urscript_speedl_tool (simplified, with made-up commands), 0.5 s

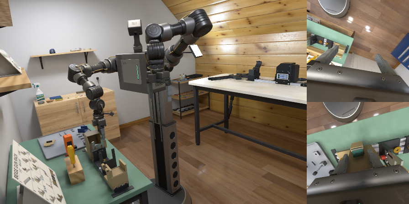R -386 546 1268, -1 100 -2, 52 -1 -85, 57. L 6 246 952, 0 100 0, 67 0 -74, 110. Base. Camera 1527, -2 27 96, 100 9 0

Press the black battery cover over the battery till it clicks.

right: speedl(in_tool([-0.047, -0.053, -0.173, 0.00, 0.01, 0.43]), a=5)
right: rq_move(121)
left: speedl(in_tool([0.000, 0.000, 0.000, 0.00, 0.00, 0.00]), a=5)
left: rq_move(0)
set_base([0.000, 0.000, 0.000])
